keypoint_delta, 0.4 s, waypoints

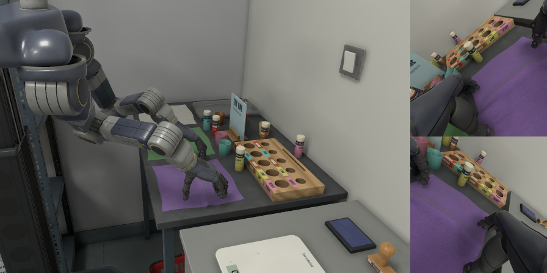R 7 559 775, -3 100 8, 94 0 34, 84, tips 15 -3 124, 21 96 127, 4 97 125, -13 97 122, -28 97 106. L -46 559 969, 1 100 -6, -98 -1 -21, 85, tips 15 3 125, 21 -97 125, 4 -97 125, -13 -98 122, -28 -97 106. Base. Camera 1451, 1 44 90, 100 -3 0

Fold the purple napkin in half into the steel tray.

R502515501496500500504500503t500499500i501504498m500500500r500500500l500500500 L500514500495500499504500501t500500500i499500501m500500500r500500500l500500500 B500500500
